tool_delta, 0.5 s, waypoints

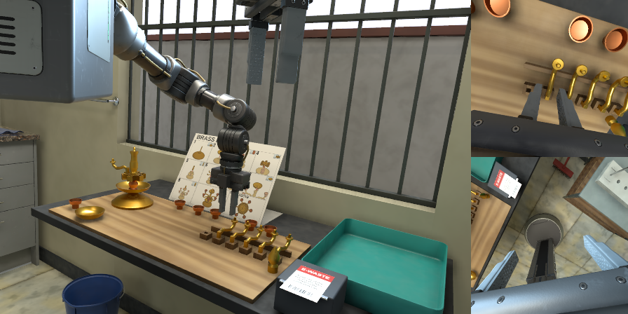R 38 -29 426, 0 100 0, 23 0 -97, 110. L 4 336 963, 0 100 0, 86 0 -52, 26. Camera 437, 1 18 98, 100 -8 0

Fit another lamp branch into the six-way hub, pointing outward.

R500499500500500500500 L493507513500500502501
